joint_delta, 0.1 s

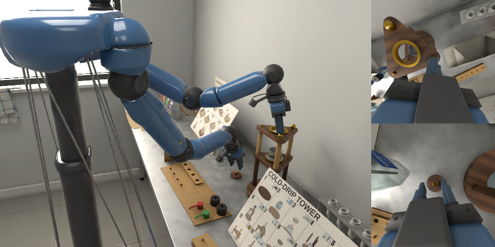R joints -30 29 60 0 -63 -1, 613 95 73, 36 21 -91, 51 -86 0, 40. L joints -33 59 60 -1 -104 3, 654 -149 367, 21 -12 -97, -48 -87 0, 0. Torso joints 738. Base. Camera 2 -996 824, 27 88 -40, 96 -30 1

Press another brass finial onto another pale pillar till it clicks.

R500501499500500500500 L500495495500509500500 B500500500
